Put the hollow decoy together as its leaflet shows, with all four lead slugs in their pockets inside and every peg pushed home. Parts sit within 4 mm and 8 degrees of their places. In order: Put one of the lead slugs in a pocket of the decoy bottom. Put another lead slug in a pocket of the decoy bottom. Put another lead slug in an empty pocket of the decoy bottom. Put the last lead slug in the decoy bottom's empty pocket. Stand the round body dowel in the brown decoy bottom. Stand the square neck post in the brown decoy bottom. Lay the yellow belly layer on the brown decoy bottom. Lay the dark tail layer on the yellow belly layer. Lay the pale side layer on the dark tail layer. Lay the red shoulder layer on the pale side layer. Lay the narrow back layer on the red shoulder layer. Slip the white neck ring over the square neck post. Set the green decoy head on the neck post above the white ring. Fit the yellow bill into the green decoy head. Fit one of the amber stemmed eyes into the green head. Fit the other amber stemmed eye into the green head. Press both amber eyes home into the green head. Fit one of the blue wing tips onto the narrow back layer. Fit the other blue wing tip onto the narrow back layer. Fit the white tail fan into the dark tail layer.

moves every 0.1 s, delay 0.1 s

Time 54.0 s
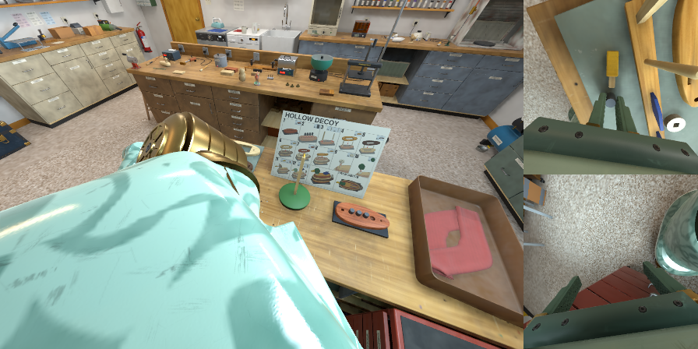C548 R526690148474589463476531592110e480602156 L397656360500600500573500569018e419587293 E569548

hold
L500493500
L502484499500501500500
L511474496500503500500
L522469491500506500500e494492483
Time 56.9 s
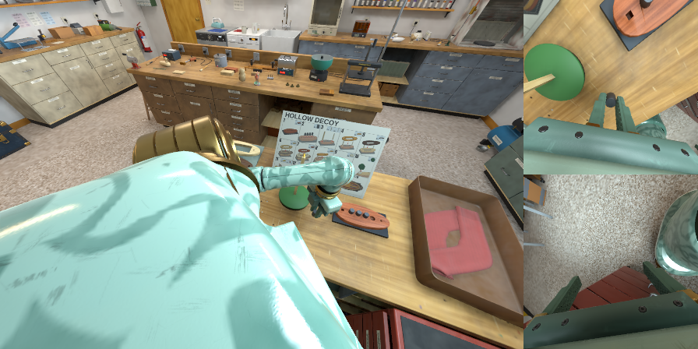C548 R526690148474589463476531592110e480602156 L549640327499600499532500405018e479602333 E569548

L560497501500523499500e558498484
L556497501501521499500e553495482
L552498502501519499500e549491485
L551499503500519499500
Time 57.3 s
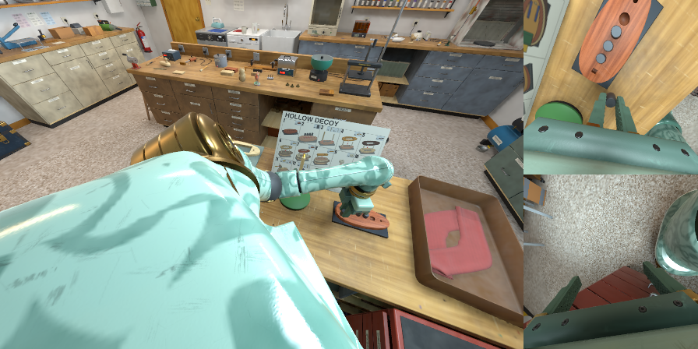C548 R526691148474589463476531592110e481602156 L577639327499600500496500400018e504602327 E569548

L549500503500518499500
L547501502500516499500
L541505502501512499500
L535510502501509499500
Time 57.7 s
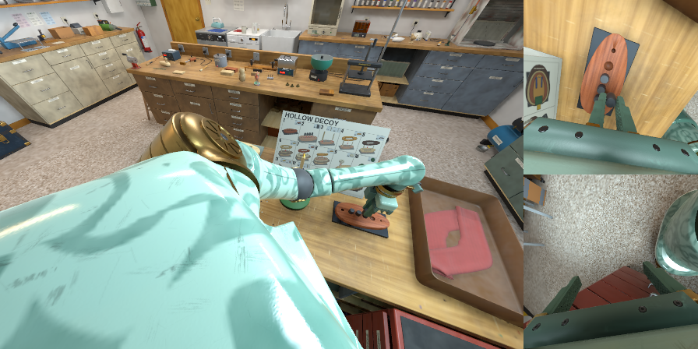C548 R526690148474589463476531592110e480602156 L597640328499600499472499404018e524593322 E569548

L525513502
L516514502500502499500
L508512502
L503509501
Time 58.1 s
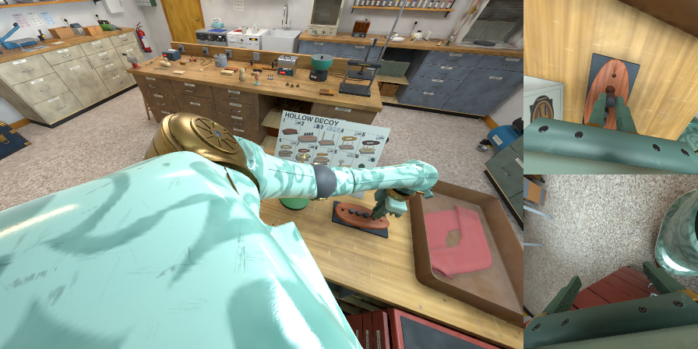C548 R526690148474589463476531592110e480602156 L607646328499600500466499406018e535585318 E569548

L501505500
L500502500
L500501500
hold
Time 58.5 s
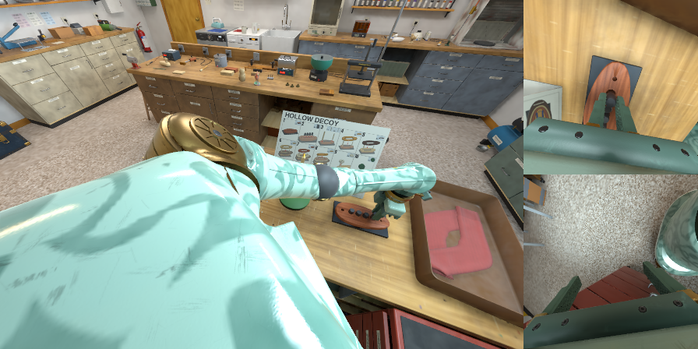C548 R526690148474589463476531592110e480602156 L607648328500600500466500406018e536585317 E569548

hold
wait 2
L500500500500500499500
L500502500
L500504500499500499500
